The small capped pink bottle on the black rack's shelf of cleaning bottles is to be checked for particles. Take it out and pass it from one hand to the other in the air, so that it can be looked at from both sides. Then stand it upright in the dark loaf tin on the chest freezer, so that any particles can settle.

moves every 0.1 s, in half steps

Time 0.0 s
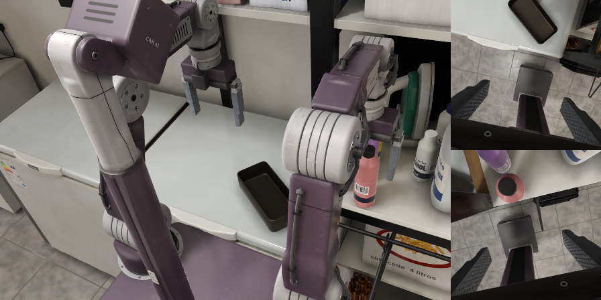C542 R550675419500600500587500451110e521603362 L475664462500600500587500451110e441603408

R499498498 L499498498
R501498497502498499500 L500498500502502499500
R504496495503492498500 L502496503505506497500
R507496492503488498500 L505494504507512496500
R508494491505486497496 L506494506509516495496
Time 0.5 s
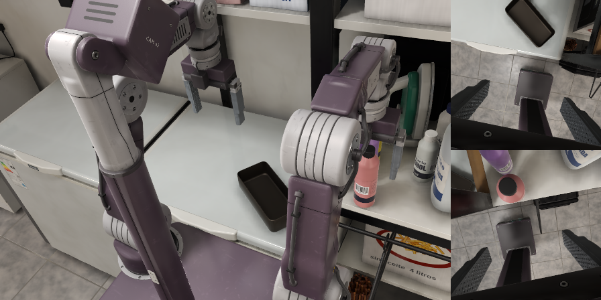C542 R551674418501600502590500457106e521602361 L476663463502600504584500446110e441603407

R513494490507482496500 L508492507511520491500
R516490488511478496500 L512488509515524489496
R517488486513474495500 L512486509515528487500
R519488485518472494496 L514486508517530486500
R518488487518472494500 L515484505516530484500
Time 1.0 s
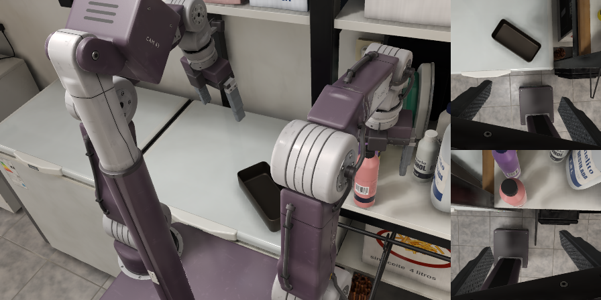C542 R556672415503599515597500477102e517601354 L480660465515598515569500428103e437602402

R519486489520472495497 L515482503514530485496
R518486492521472497500 L513482499513530483500
R515486494524474498500 L515482498514532480500
R514486496524478498500 L514482496511530480500
R512486497527480498495 L514482492511530480495
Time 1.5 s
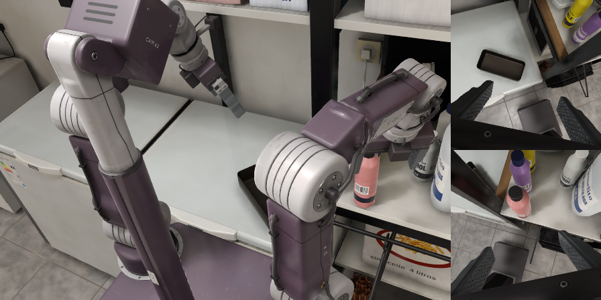C542 R560668413500594535600500500094e513601348 L484656465536592519547500411094e433601396

R510486501528480500500 L514480488509530479500
R508486502529482502497 L512480484509530479500
R506484506532486503500 L512480481507530480500
R505484509533490502500 L513480479506530478495
R504484511534492503500 L512478477505532476500
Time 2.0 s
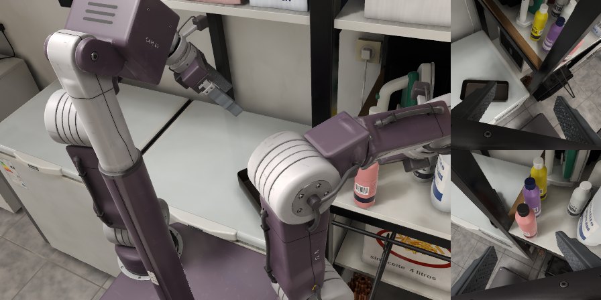C542 R562665415492580560599500513091e510602348 L487651460557581512521500402089e432601391

R501484513533494504495 L510476473503530477500
R499484514533498504500 L510476469503530477500
R498484517535500505500 L509474467500530477495
R497484518535502505500 L507474464499530475500
R497486518533506504496 L507474459498530476500
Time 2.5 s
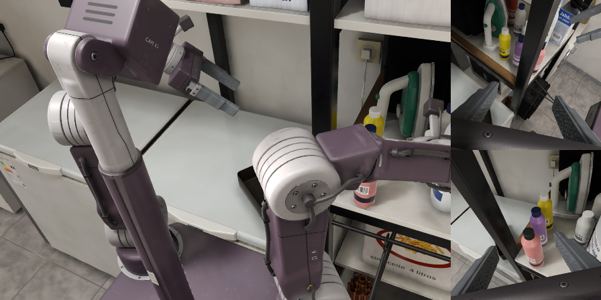C542 R562661419489557581599500514082e511601349 L489644451574567495494500400084e433601392

R497486518533508504500 L506472455498530476500
R497486518533508504500 L505472453496530477497
R496488516527506503500 L503476457495526480500
R496490514520506502500 L502480464495520484500
R497492511514506501500 L502484471496516489500
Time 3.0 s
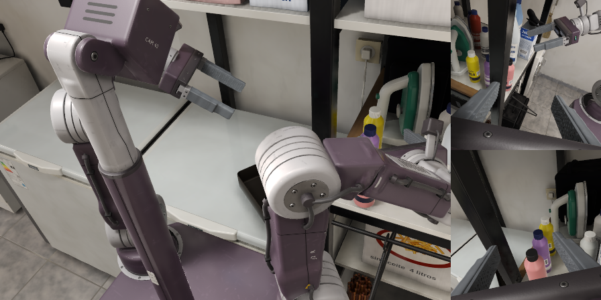C542 R561658423493536593600500508082e511601350 L490638440581553476472500404081e433601393

R497494506512506500497 L500486477497512490500
R498496504509504499500 L499490487496508493500
L499496494
hold
hold
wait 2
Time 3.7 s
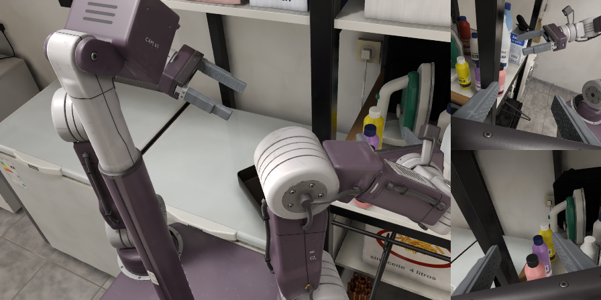C542 R561657424495532595600500505079e511601350 L490636438582550471467500406081e433601394

R500502500
R500506500 L500506500
R500514500e503516501 L500516500e500516500
R500526500e500530500 L500526500e500530500
R500536500e498540501 L501534502e500540500
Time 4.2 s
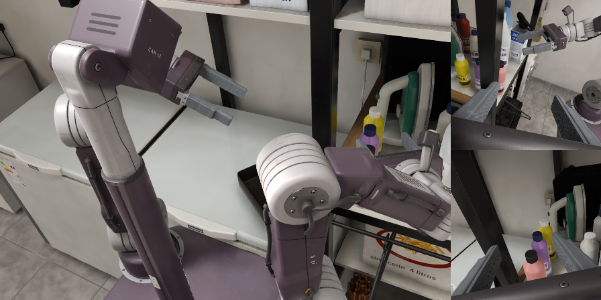C542 R561661423495532595600500505079e511604350 L490641438582550471467500406081e433604394

R501542502e503542501 L499542503e500542500
R501552502e507544500 L498552501e500544500
R500552500e505544501 L500552500e500544500
R500546500e503544501 L500546500e499544498
R500544500e500544500 L500544500e499544498
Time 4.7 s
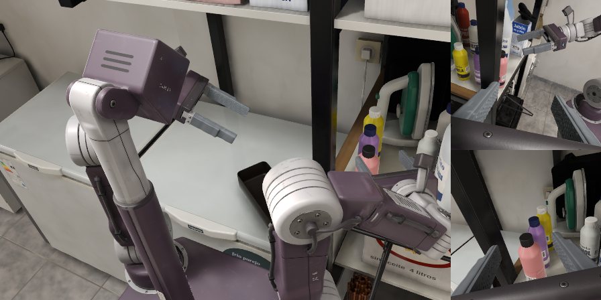C542 R561674424495532595600500505079e512615350 L490653438582550471467500406081e433615394

R498544501e500544500 L500544500e499544498
R498542501e500544500 L500542500e500544500
R500540500e500544500 L500542500e500544500
R500542500e500544500 L500544500e500544500
R500542500e500544500 L500542500e499544498
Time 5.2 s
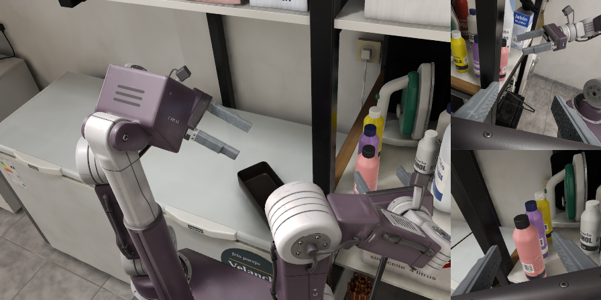C542 R561685424495532595600500505079e512627350 L490665438582550471467500406081e433627394

R500544500e500544500 L498542501e500544500
R500544500e500544500 L498544501e500544500
R500540500e500544500 L500542500e500544500
R500540500e500542500 L500540500e499542498
R500540500e500542500 L500540500e499542498
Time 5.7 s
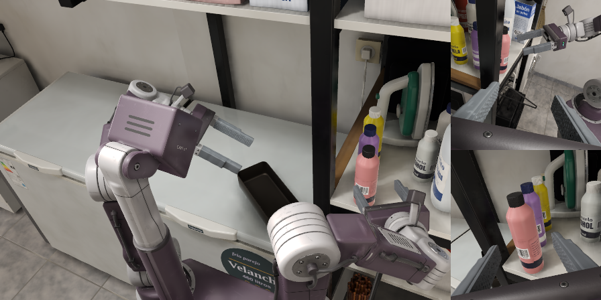C542 R561697424495532595600499505079e512638350 L490676438582550471467500406081e433638394

R500542500e500542500 L500540500e500542500
R498542501e500542500 L500542500e500542500
R498540501e500542500 L500540500e500542500
R500540500e500542500 L500540500e500542500
R500540500e500542500 L500540500e500542500
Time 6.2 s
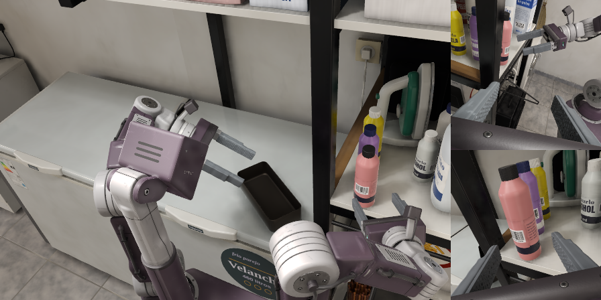C542 R561708424495532595600500505079e512649350 L490687438582550471467500406081e433649394

R500538500e498542501 L500538500e500542500
R500532500e495542499 L500532500e500542500
R500522500e493534500 L498522501e500534500
Re496518500 L498510501e500518500
hold
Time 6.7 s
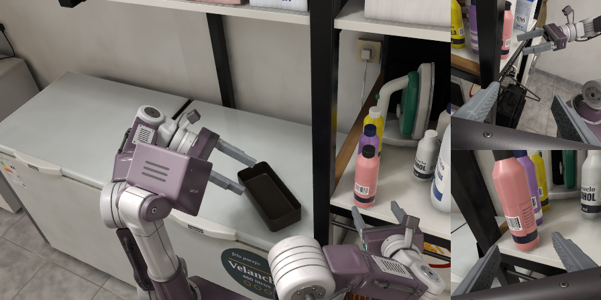C542 R561713424495532595600499505079e511658350 L490693438582550471467500406081e433658394

hold
R500502500
hold
hold
R500502507
R498502517
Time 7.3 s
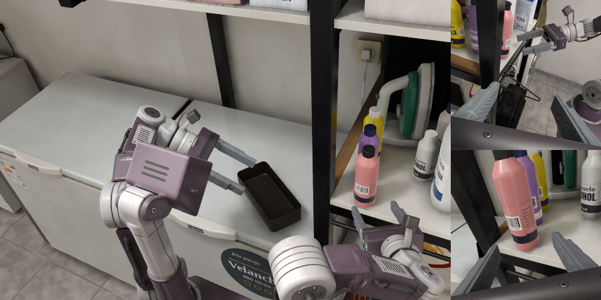C542 R561714424495532595600500505079e511658350 L490693438582550471467500406081e433658394

R497504534
R497506550
R497508562
R498508568
R497506562
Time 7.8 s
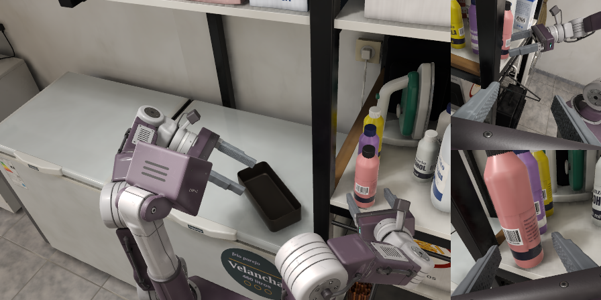C542 R560715437495532595600500506079e516658351 L490693438582550471467500406081e433658394

R497504550500500500500
R498502536
R500500523
hold
hold
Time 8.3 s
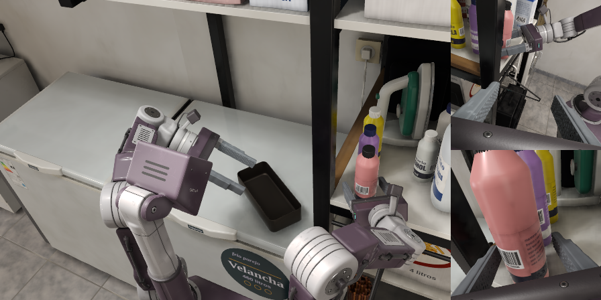C542 R559716446495532595600500506079e519658353 L490693438582550471467500406081e433658394

R500500500
R500500500501500502464
hold
R500498500500500500500
hold
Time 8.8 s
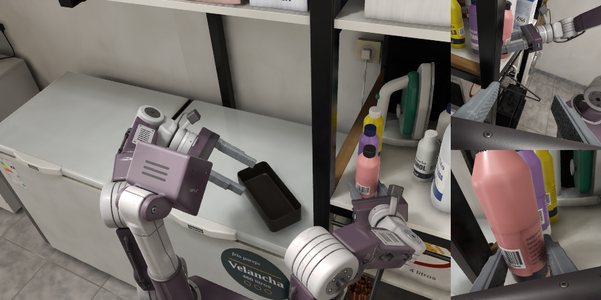C542 R560716446495532595600500506050e519658353 L490693438582550471467500406081e433658394

hold
hold
R499498498500500500492
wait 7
R499488498500500500490
R499480491
R500476472
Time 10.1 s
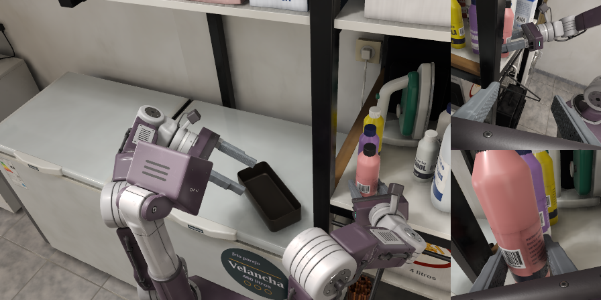C542 R560714445495532595600500506050e518658352 L490693438582550471467500406081e433658394

R501478451
R503486425
R503494406500498500500
R494498397500494500500
R480500405498488501500
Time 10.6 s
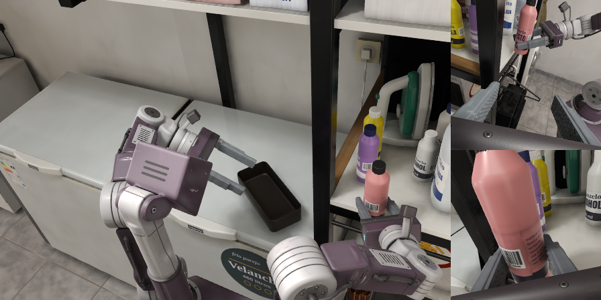C542 R560711426494531595600500507050e510658350 L490693438582550471467500406081e433658394

R456500435498478501500
R433502472498468501500
R420502502500462500500
R415504521500460500500
R410502531500460500500
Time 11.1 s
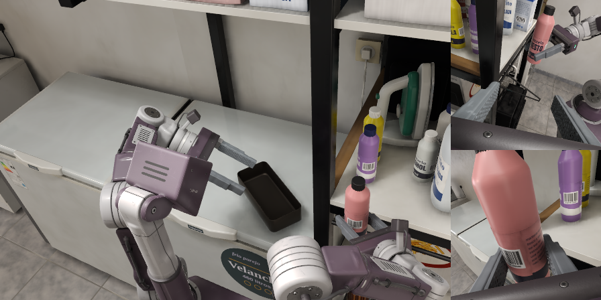C542 R544712419470532590595500532050e510658350 L490693438582550471467500406081e433658394

R405502536500462500500
R401502541501464502500
R399504542501466502500
R400504544501470502500
R404504542500474500500
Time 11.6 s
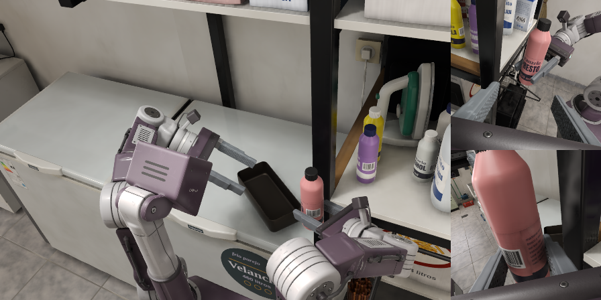C542 R519713430444532576580500560050e512658348 L490693438582550471467500406081e433658394

R417504536500480500500
R434502529501486502500
R455500522501490502500
R470500513
R487500505
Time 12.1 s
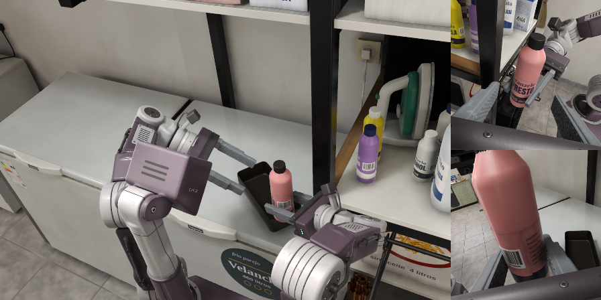C542 R503714437435532569573500569050e514658349 L490693438582550471467500406081e433658394

hold
hold
R500498500500498500500
hold
L505500497
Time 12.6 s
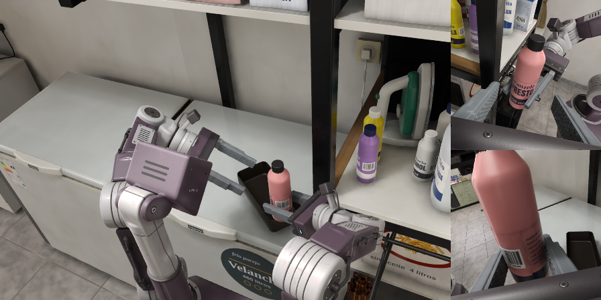C542 R503714437434532568572500569050e514658349 L490693438582550471467500406081e433658394

L513502495
L526506489
L544510484
L560512479
L572514477
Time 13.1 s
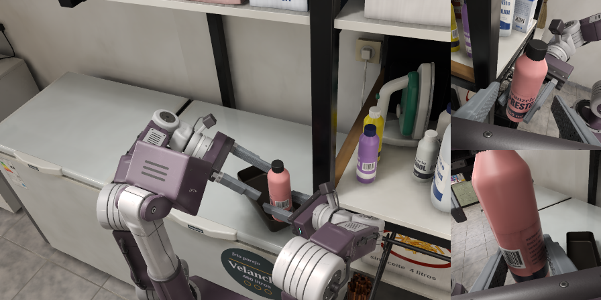C542 R503714437434532568572500569050e514658349 L501695435582550471467500406081e433658392

L569514476503500501500
L560512479
L544508484
L529506490
L518502494
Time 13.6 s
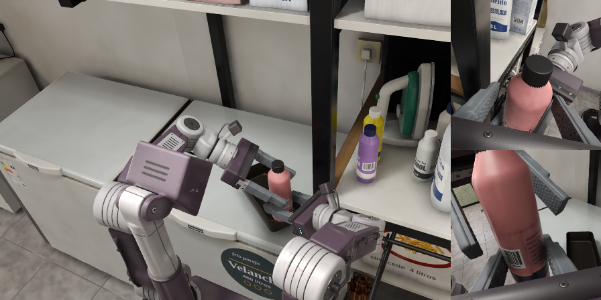C542 R503714437434532568572500569050e514658349 L513698430581551472467500406081e432658392

hold
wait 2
L500498500500500500462
hold
L499500498
hold
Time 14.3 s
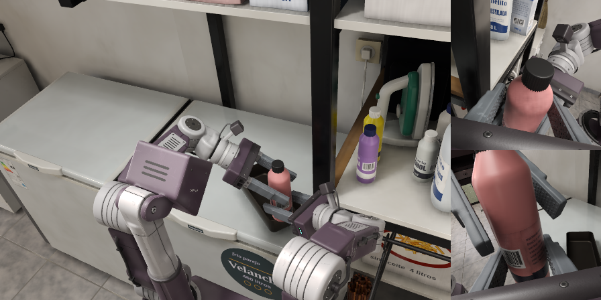C542 R503714437434532568572500569050e514658349 L514698430582550472467500406050e431658392

hold
hold
L500500500500500500492
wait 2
R500500500500500500530 L500500500500500500490
hold
L499498498
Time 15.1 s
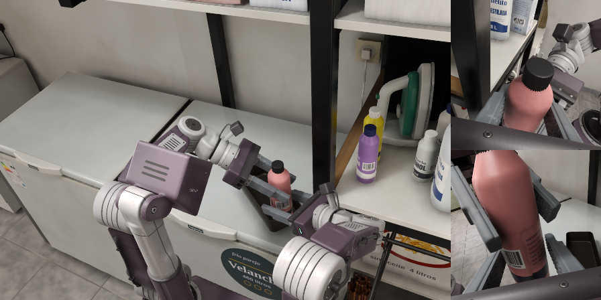C542 R503714437434532568572500569075e514658349 L514698430582550472467500406050e432658392

hold
R503500494
R509500488
R523502475
R539506459
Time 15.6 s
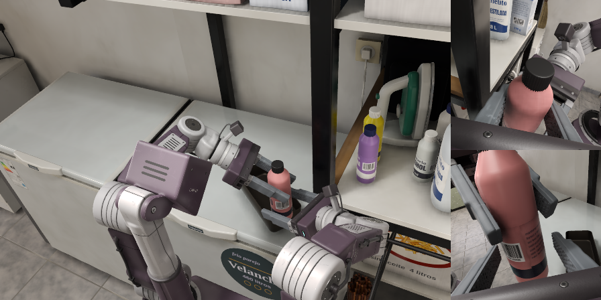C542 R505714435434532568572500569079e514658349 L514698430582550472467500406050e431658392

R549506449 L499502505
R551506445500500500500 L495510515500498500500
R545506453 L487520530498494501500
R529506467 L480530546498490501500
R515504482 L474540563500488500500
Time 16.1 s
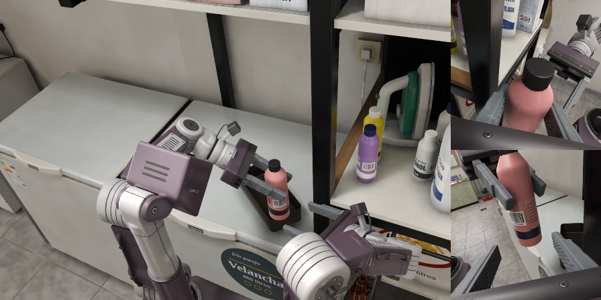C542 R517716422435532569572500569079e516658351 L512702436583550474470500404050e433658395

L469552578500486500500
R500500500 L463560588500482500500
L461564592501482502500
L460562590501482502500
L460562590501480502500
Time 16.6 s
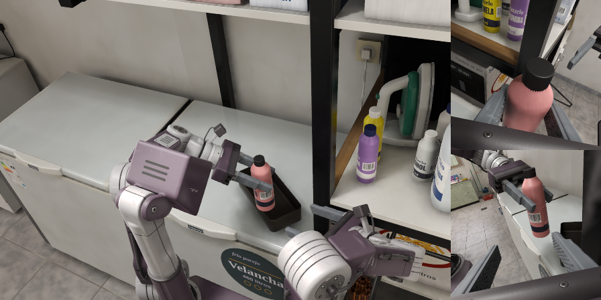C542 R518716422434532568572500569079e516658351 L503717458586550486484500401050e435659410

L458564591501480502500
L458564591501480502500
L458564591501480502500
L457564590501480502500
L456562588501482502500
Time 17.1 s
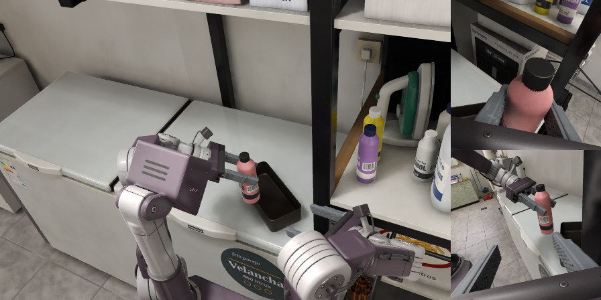C542 R518716422434532568572500569079e516658351 L492734482587550500500500400050e433665428

L456562588500482500500
L461556580500482500500
L466548568501484502500
L474536552501488502500
L482524536501490502500
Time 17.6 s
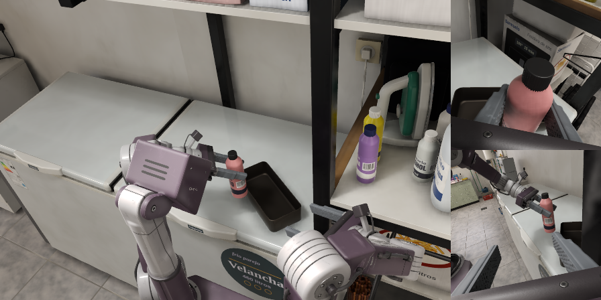C542 R517716422434532568572500569079e516658351 L482748501586550511513499401050e429675443

L490512519
L494504506
hold
hold
L501496497
hold
